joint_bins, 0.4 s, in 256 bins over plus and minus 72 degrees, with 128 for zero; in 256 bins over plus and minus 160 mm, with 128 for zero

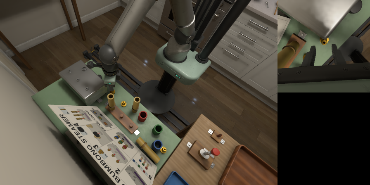R joints 21 28 14 108 -9 45 -135, 522 -85 81, 0 0 -100, -74 -67 0, 39. Torso joints 509. Camera 759 230 713, -42 -26 -87, -68 73 11

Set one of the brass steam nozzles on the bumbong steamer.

127 134 127 129 126 122 129 90 128
